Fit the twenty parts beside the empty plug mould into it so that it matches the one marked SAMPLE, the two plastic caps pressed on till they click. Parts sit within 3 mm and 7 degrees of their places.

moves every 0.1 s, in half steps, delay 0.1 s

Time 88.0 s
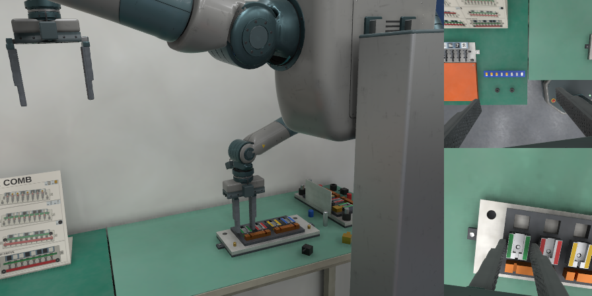C514 R515639527500600501595500532042e588544564 L408522458500600500588500547128e419457374

R594458456498558500500
R614474446500564500504
R622486441500568500500
R626498439500570500500
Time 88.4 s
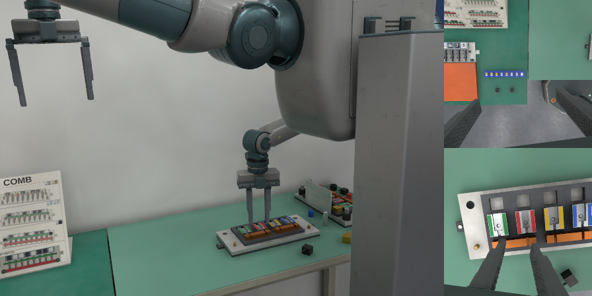C514 R527632521500600500600500503046e598547566 L408522458501600500588500547128e419458374

R626508439498570500500
R620520443498568498500
R604538450500564498500
R582552459500558498500
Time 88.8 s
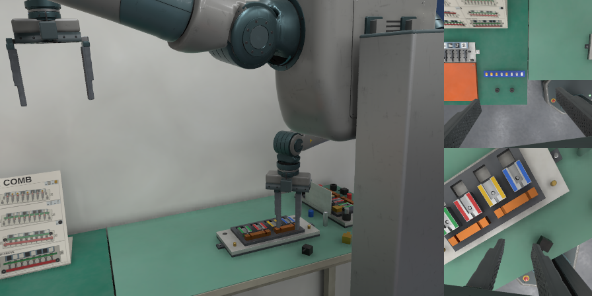C514 R551634509499600500590500457046e621559559 L408522458500600500588500547128e419458374

R553556474500542500500
R527546487500524500500
R510528496500510500500
hold
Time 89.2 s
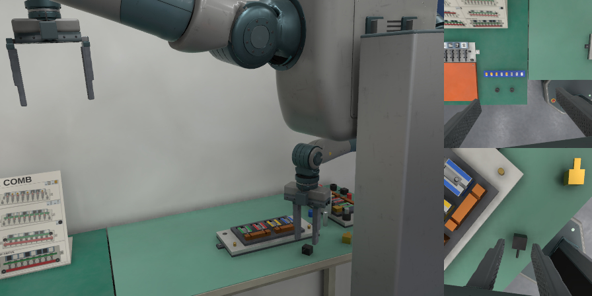C514 R560643505500600500578500437046e629565553 L408521458500600500588500547128e419458374

R502504498
hold
hold
hold
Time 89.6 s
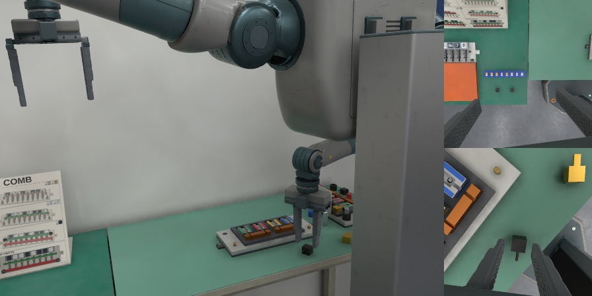C514 R560644505500600500577500437046e629565553 L408522458500600500588500547128e419458374

R504510500
R504520500
R504524500
R502520500
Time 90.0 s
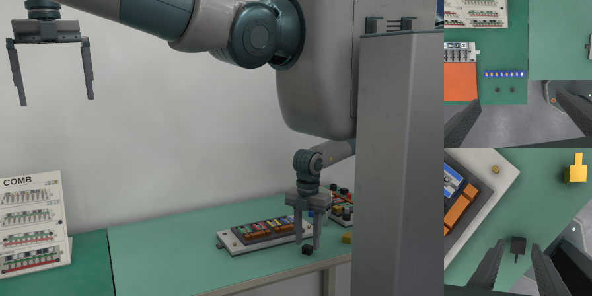C514 R560646505500600500577500437046e629565552 L408522458500600500588500547128e419457374

R502512498
R502506498500500500460
R502502498500500500460
R502500500500500500460
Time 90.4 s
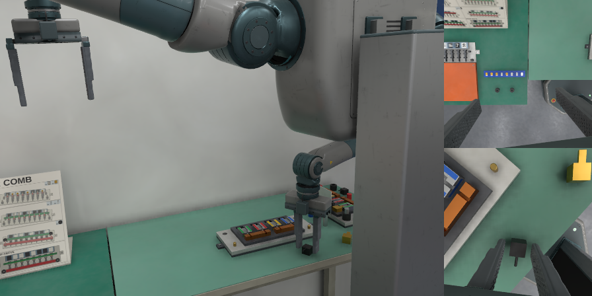C514 R560649505500600500577500437025e629566551 L408522458500600500588500547128e419457374

R502498500500500500490
R502496500500498502490
R500476502500496502490
R496452506500488500500
R481428521500474500500
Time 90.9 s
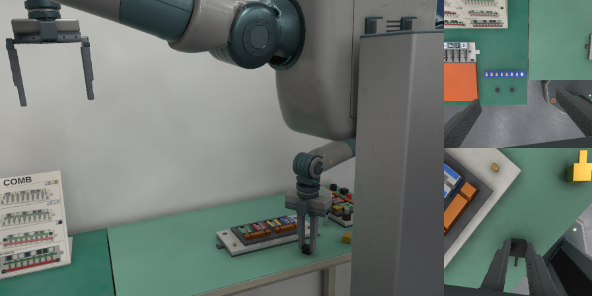C514 R560647505500600500578500438025e629565553 L408522458500600500588500547128e419458374

R460418539500458500500
R438428562500446500500
R421446579500438500500
R410468591500434500500
